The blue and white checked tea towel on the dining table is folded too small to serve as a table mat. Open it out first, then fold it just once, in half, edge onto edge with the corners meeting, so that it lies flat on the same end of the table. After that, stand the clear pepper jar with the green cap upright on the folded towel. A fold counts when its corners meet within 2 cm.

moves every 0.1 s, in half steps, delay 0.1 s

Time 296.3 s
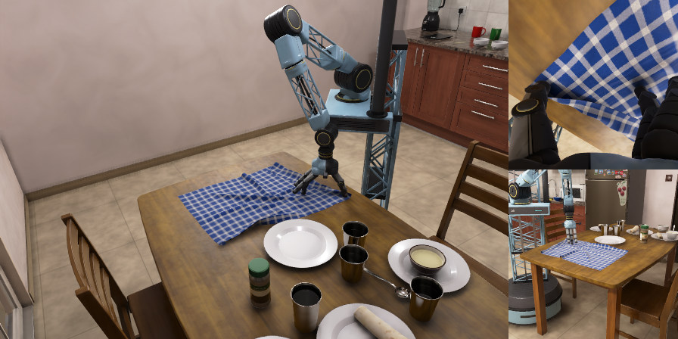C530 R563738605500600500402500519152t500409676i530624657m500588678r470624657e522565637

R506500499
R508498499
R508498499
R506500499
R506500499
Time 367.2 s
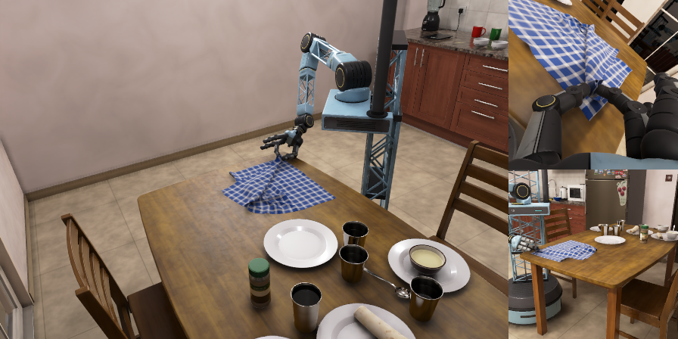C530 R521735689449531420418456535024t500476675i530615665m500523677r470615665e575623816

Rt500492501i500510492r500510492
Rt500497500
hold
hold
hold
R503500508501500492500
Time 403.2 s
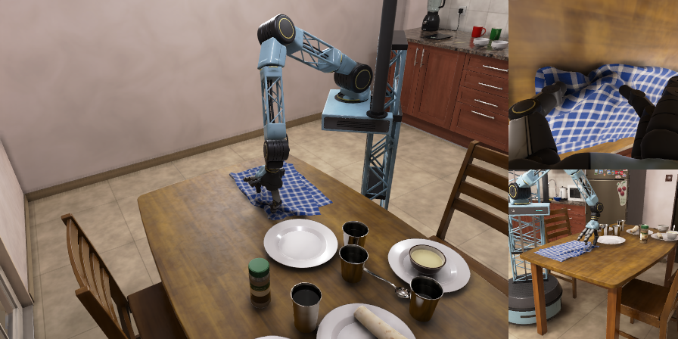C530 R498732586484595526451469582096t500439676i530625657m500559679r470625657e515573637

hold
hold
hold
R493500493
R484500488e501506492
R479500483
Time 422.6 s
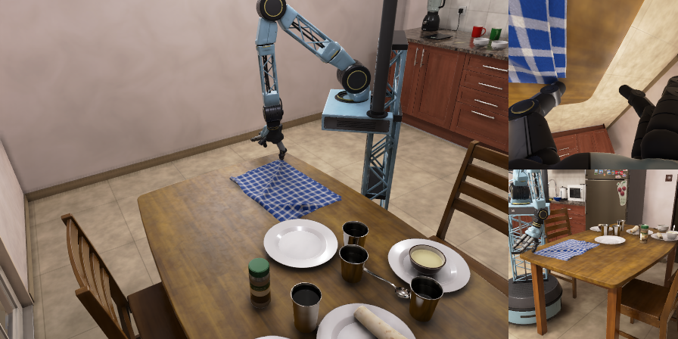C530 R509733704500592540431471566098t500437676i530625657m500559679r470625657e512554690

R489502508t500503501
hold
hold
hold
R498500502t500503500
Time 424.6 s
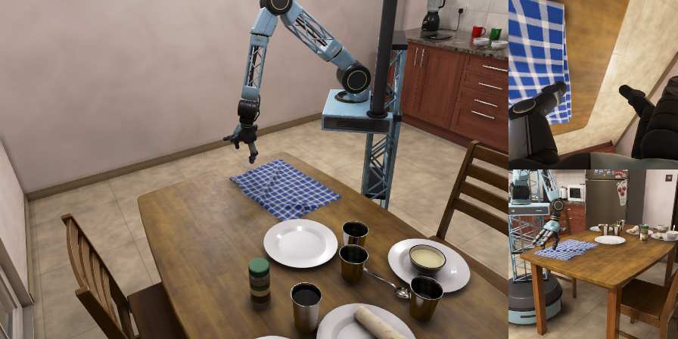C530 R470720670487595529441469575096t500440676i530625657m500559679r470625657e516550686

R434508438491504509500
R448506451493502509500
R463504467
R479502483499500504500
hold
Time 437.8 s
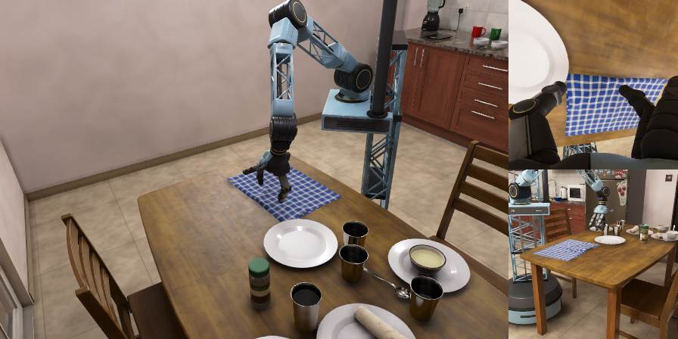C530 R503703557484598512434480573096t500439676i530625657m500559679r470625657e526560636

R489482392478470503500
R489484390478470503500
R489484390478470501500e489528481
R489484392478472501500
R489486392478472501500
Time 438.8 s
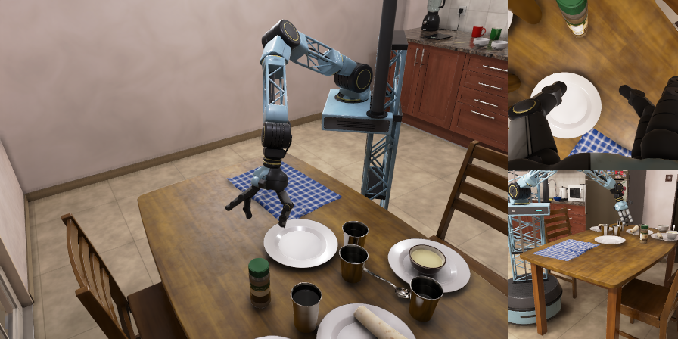C530 R497695501485594470406497535096t500439676i530625657m500559679r470625657e518580626

R487486393478472501500
R486486395478472501500
R489486403478474501500
R490490423482480503500
R493492444486486502500
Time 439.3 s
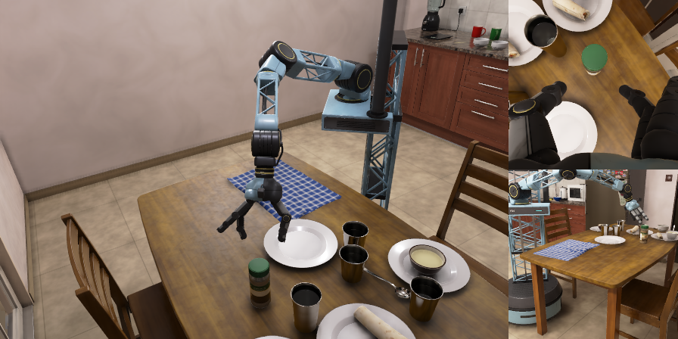C530 R494692477494588454401500513096t500439676i530625657m500559679r470625657e515598619

R497494470492492501500
R496498490
hold
R500500502498500500500
hold
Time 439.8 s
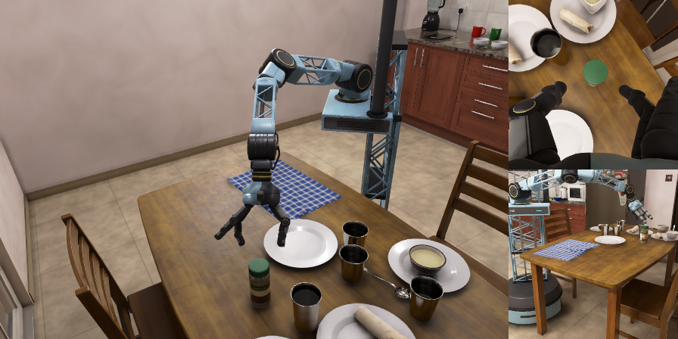C530 R493691473495587450400500509096t500439676i530625657m500559679r470625657e515601618

R500510498t500503500m500498500
R499526492t500504500m500496500
R498546486
R495558481t500503500m500496500e510540474
R496560476m500496500
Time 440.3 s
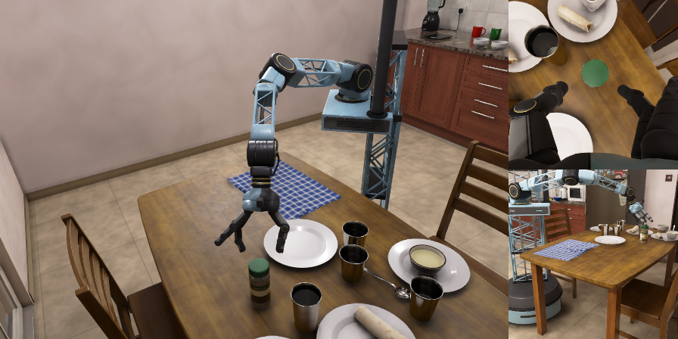C530 R492699470495587450400500509089t500442676i530625657m500555679r470625657e515607615

R496556474t500502500
R496552476t500502500
R496548474t500503500
R498544474m500495500r500499501
R499540478t500501500m500499500r500500501
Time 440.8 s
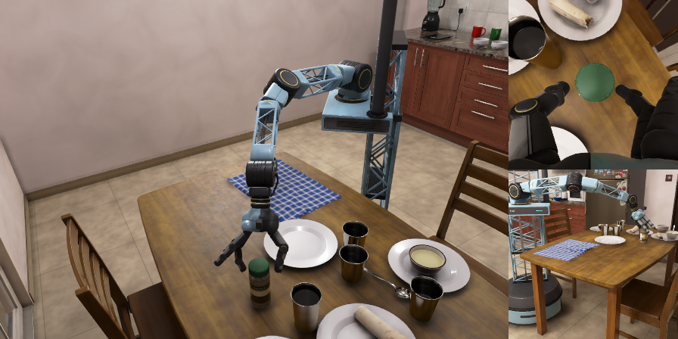C530 R492713464495587450400500509083t500445676i530625657m500551679r470625657e519621607

R498526484t500502500m500497500
R499510494t500501500m500502500
hold
Rr500501499
hold
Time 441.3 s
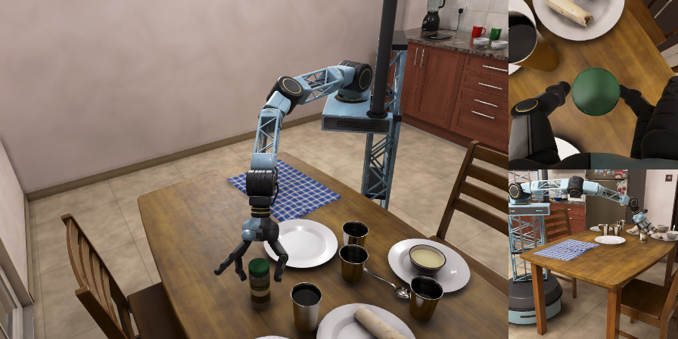C530 R491716462495587450400500509082t500446676i530625657m500551679r470623658e521624605

R500500500t500501500m500498500
Rt500505500m500495500
hold
Rm500495500
Rt500505500m500495500
Rt500505500m500495500
Rt500505500m500495500
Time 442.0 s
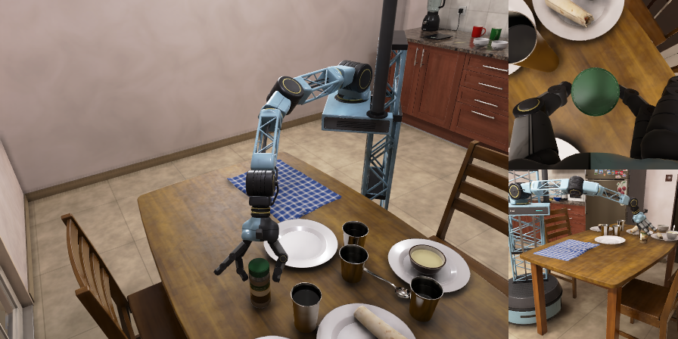C530 R491716462495587450400500509070t500452676i530625657m500545679r470623658e521624605

Rt500505500m500495500
Rt500505500m500499500
Rt500505499
Rt500505499
Rm500492498r500501499
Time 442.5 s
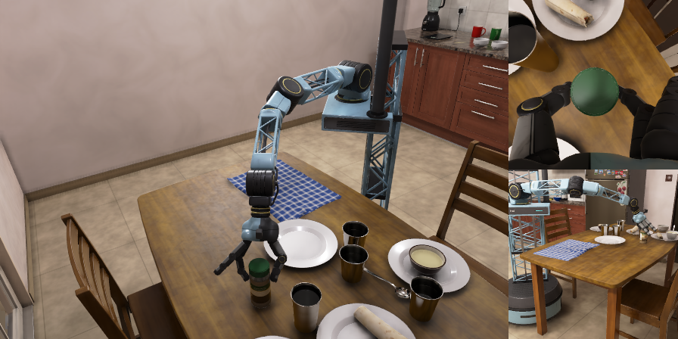C530 R491716462495587450400500509061t500458676i530625657m500543679r470623658e521624605

Rt500510498i500496503m500479495r500498502
Rt500517496i500492506m500469491r500494505
Rt500520495i500492506m500469491r500491507
Rt500521495i500492506m500470492r500491507
Ri500492506r500494504
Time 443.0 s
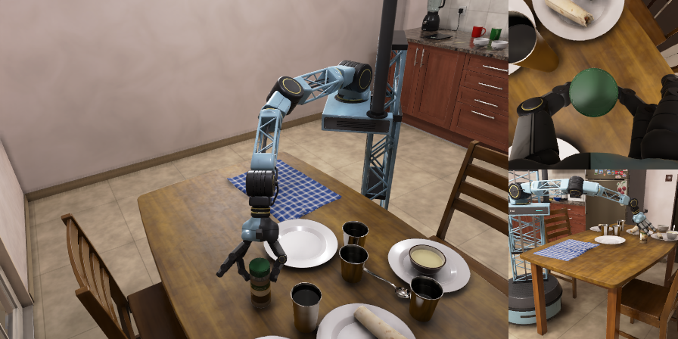C530 R491716462495587450400500509056t500459675i530616664m500539677r470612668e521625605

Ri500492505r500497502
Ri500492505
Ri500492505
Ri500492505
Ri500492505r500502498
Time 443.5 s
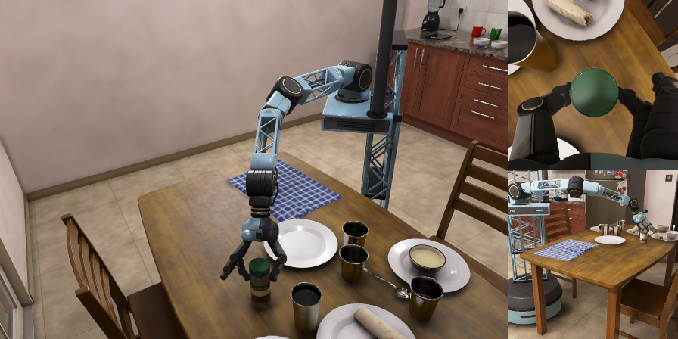C530 R491716462495587450400500509056t500459676i530603672m500539678r470606672e521625605

Ri500493504
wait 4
R500496502
hold
hold
R502474502
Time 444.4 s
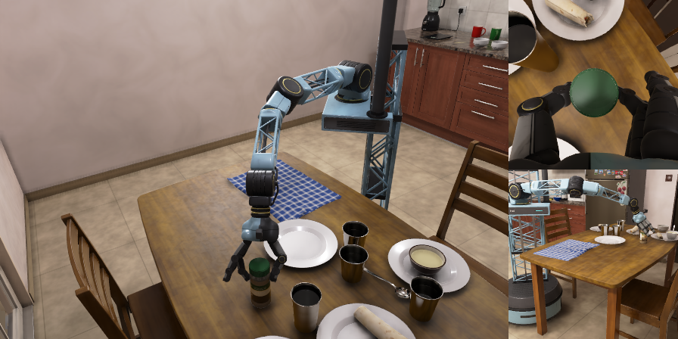C530 R491716462495587450400500509056t500459676i530597676m500539678r470602674e521624605

R502450502
R502428510
R505424519
R506430540e478424540
R509444557e472416555
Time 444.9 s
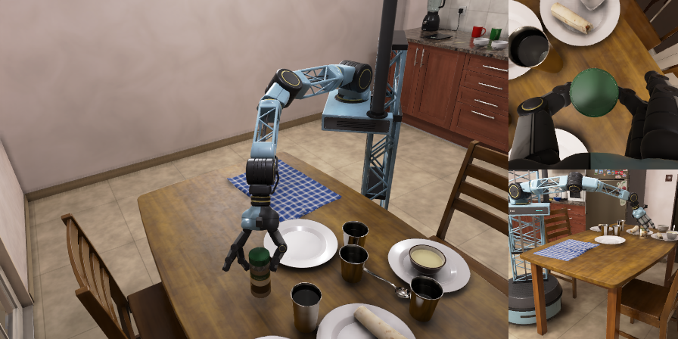C530 R492703464495586450400499510056t500459676i530597676m500539678r470602674e518612610

R512466579500498500500
R514484591
R518496602502496498500
R519498608502494498500
R520500612e475432583
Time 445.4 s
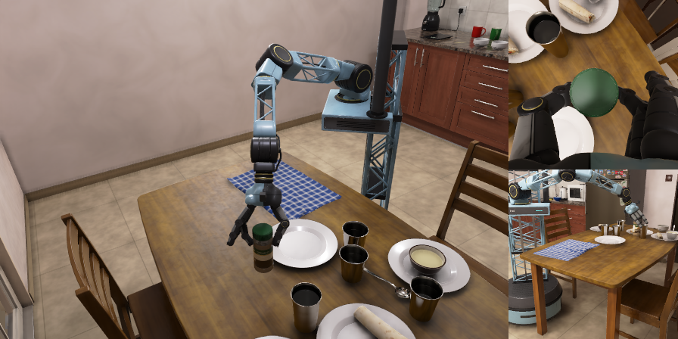C530 R496697485495586450400499508056t500459676i530597676m500539678r470602674e509593630

R518500613500496500500e484430579
R520498612502494500500e488434579
R518500615e488442579
R518500615502494498500e492446578
R520502612
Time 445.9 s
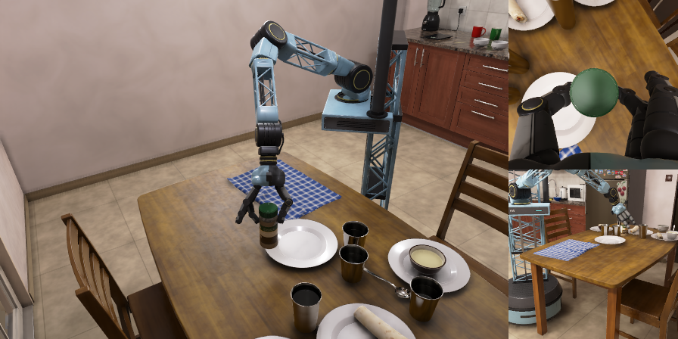C530 R500697513497586450400499505056t500459676i530597676m500539678r470602674e507575649

R520500612502494500500
R518498613502494500500
R518498613e504456576
R517500611502496498500e507456574
R521500610502494498500
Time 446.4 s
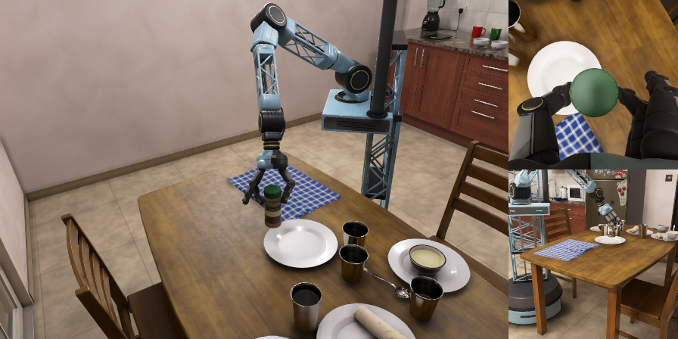C530 R505697541499586449400499501056t500459676i530597676m500539678r470602674e510562667

R519502610
R518500613500494500500
R519500610e516466574
R520500612502494500500e516472576
R517502611e513478581
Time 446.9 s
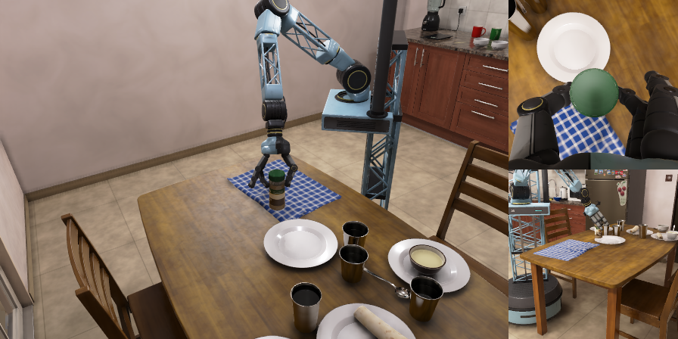C530 R510697569500586449400499497056t500459676i530597676m500539678r470602674e515551685

R517502611502496498500e510486590
R517502611500496498500e509490596
R519500610500494500500
R519500606
R517504593502496500500
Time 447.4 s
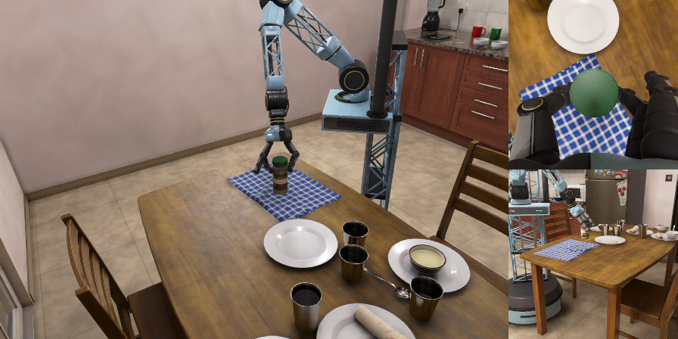C530 R515697597502586449400499493056t500459676i530597676m500539678r470602674e520547706

R512510577
R510520561
R510528551
R510538537
R506542525e503486429
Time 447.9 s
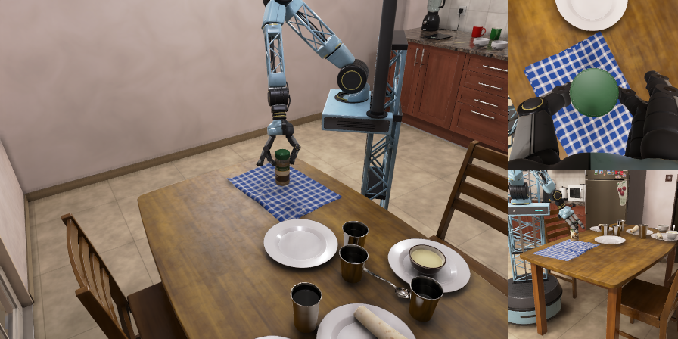C530 R518702614503586450400499492056t500459676i530597676m500539678r470602674e523544710

R504544514e494498426
R500548510500500498500e490506421
R499538504e496502424
Re502498459
R501500504e504496485
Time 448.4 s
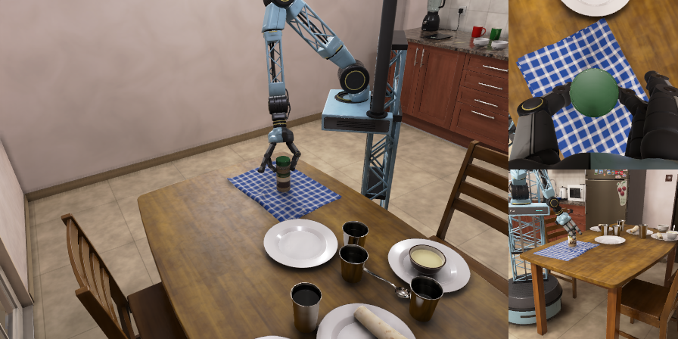C530 R518712617504586449400500492056t500459676i530597676m500539678r470602674e521544694

Re504498497
Re502498500
Re502500500
Re502500500
Re500500500
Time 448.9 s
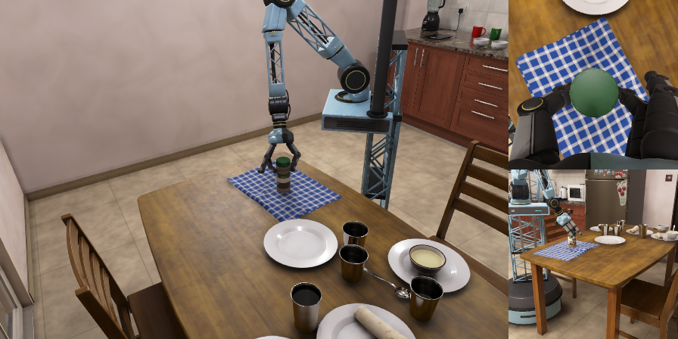C530 R518712617504586450400500492056t500459676i530597676m500539678r470602674e522544693

Re500500502
R500500500
R500504500
R500506500
R500506502
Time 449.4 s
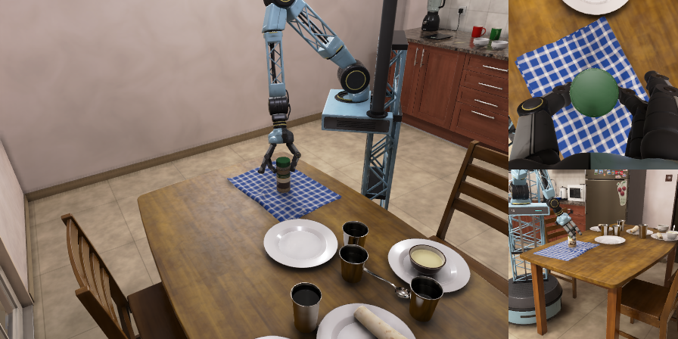C530 R518713617504586450400500492056t500459676i530597676m500539678r470602674e521544692

R500504500
R502504500
R500506500
R500506500
R500506500
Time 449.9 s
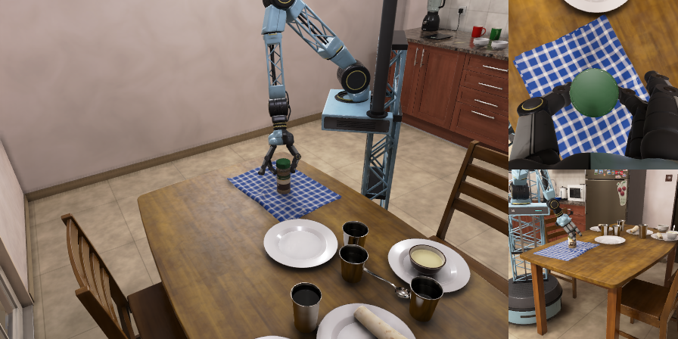C530 R518715617504586450400500492056t500459676i530597676m500539678r470602674e520545690

R500506500
R500506500
R500498502
hold
hold
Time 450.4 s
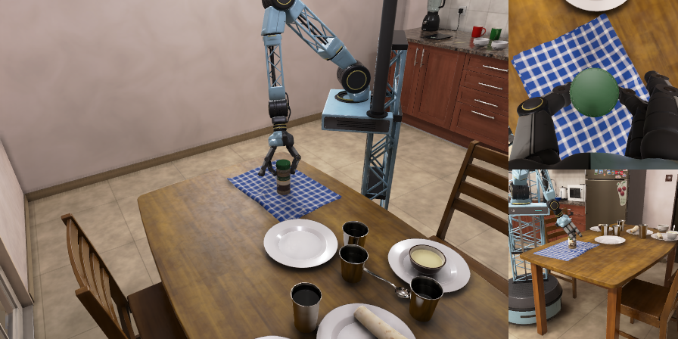C530 R518715617504586450400500492056t500460675i530597676m500539678r470602674e520545689

hold
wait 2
R500500500t500516496m500475494r500506497
Rt500506499m500490499r500502499
Rt500499500m500500501r500499500
Rm500501500
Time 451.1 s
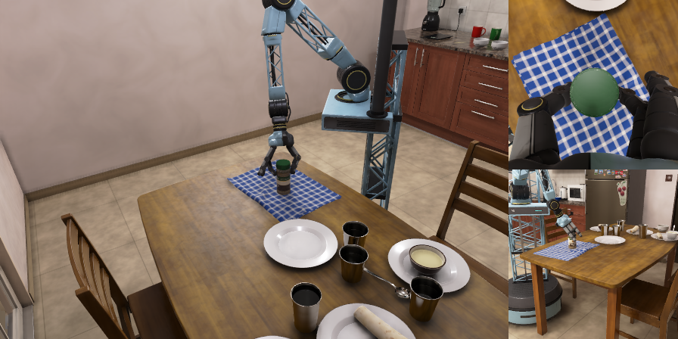C530 R518715617504586450400500492058t500459675i530597676m500540678r470605672e520545689

R500502502t500499500r500498501
Rm500500499
Rt500497500i500505497m500501500r500505498
R500500500t500493500i500512494m500505500r500508495
Rt500488500i500517490m500510500r500513491
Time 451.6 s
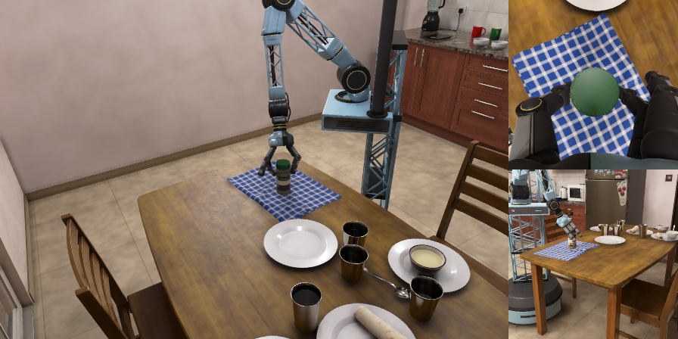C530 R518715617504586450400500492065t500455676i530602673m500543678r470607671e520546689

Rt500488500i500515490m500511500r500507495
Rt500489500m500511500r500513490
Rt500489500i500507494m500511500
Rt500490500m500510500r500508494
Ri500507495r500505496
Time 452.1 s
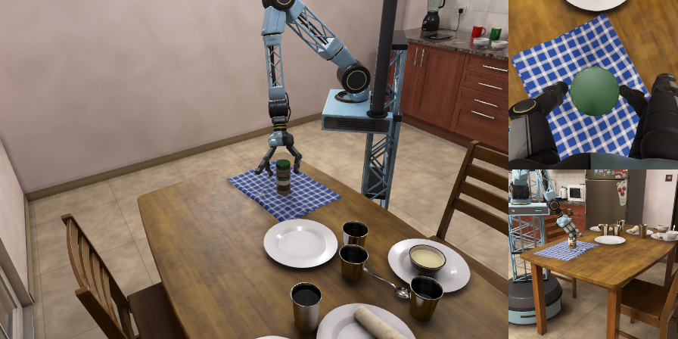C530 R518715617504586450400500492098t500439676i530613667m500560678r470618663e520546689

Rr500505496
Rr500505495
Ri500505496
Ri500505496r500504496
Ri500505496r500503497
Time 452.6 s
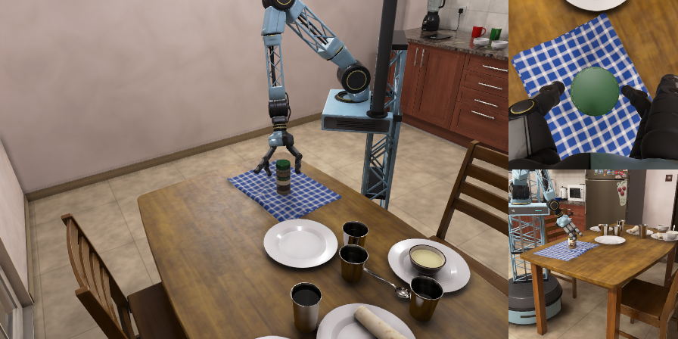C530 R518715617504586450400500492104t500436676i530619662m500563678r470620661e520546689

Ri500505495r500503497
Ri500504496
Ri500504496r500503497
Ri500503497r500503497
Rr500503497
Rr500507494
Ri500503497
R500498502i500503497r500508493
R500482510i500503497r500503497
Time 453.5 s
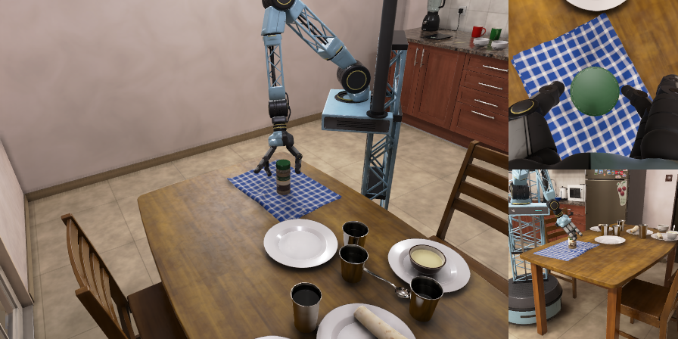C530 R518715617504586450400500492104t500435676i530618662m500563678r470623658e520545689

R499462520i500503497e527474546
R498450529i500503497e540462550
R500450528i500504496e548458537
R498450529e557454517
R499444531500500500500i500506495e573446501
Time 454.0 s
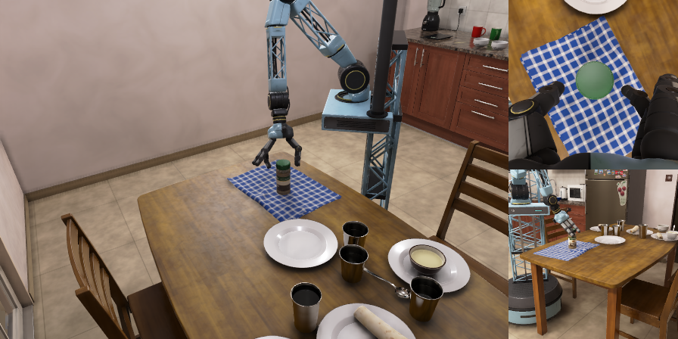C530 R518705623504586450400500492104t500435676i530615665m500563678r470625657e531536698

R499436533e589438486
R499428535
R497420535i500505496
R497416535i500505496
R499420533i500505496
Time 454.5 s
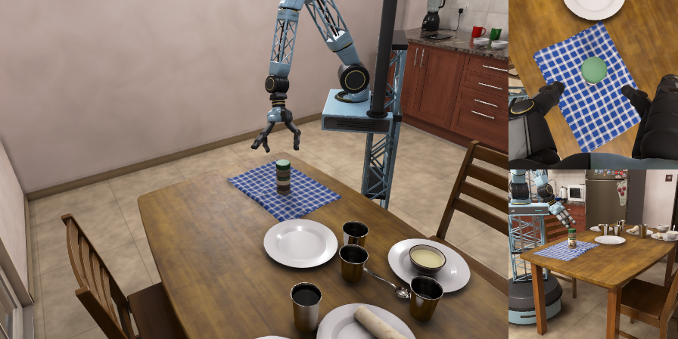C530 R517688631503586450400499492104t500435676i530619662m500563678r470625657e557521695

R500434526i500504496
R499454516i500503497
R497478509
hold
hold
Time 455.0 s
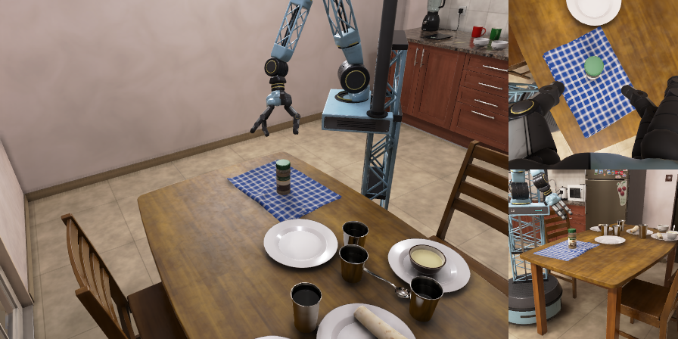C530 R517675636503586450400499492104t500435676i530624657m500563678r470625657e570516694

hold
hold
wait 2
R500502498
hold
hold
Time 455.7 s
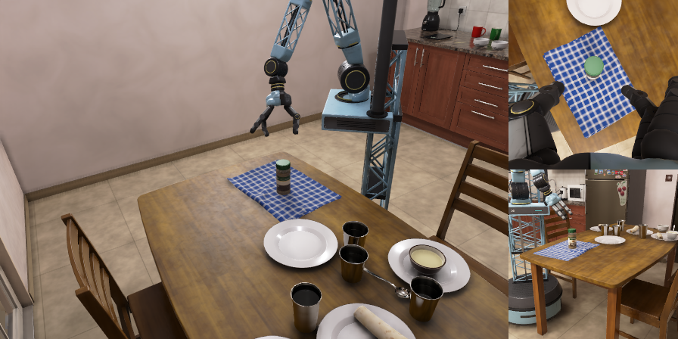C530 R517676636503586450400499492104t500435676i530625657m500563678r470625657e569516694

hold
hold
hold
hold
hold
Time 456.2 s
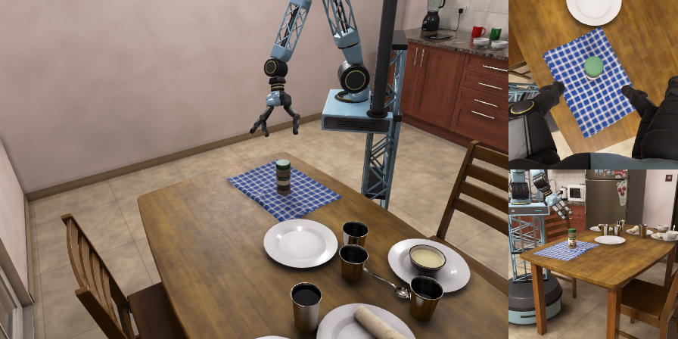C530 R517676636503586450400499492104t500435676i530625657m500563678r470625657e569516694

hold
hold
hold
hold
hold
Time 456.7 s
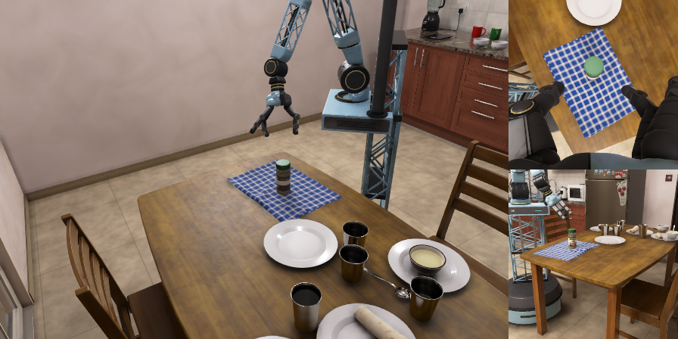C530 R517676636503586450400499492104t500435676i530625657m500563678r470625657e569516694

done
